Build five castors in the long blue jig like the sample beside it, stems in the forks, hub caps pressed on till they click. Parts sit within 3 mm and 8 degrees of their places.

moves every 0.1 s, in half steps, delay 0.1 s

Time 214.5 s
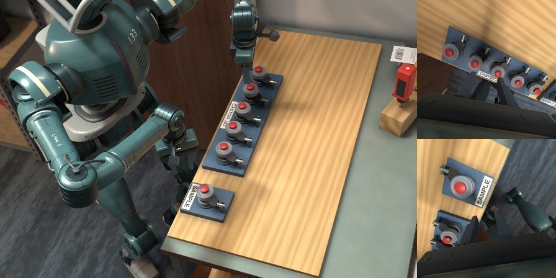C549 R445815502500600500403500474037e399748444 L497800575500600500485500401047e494745649

done
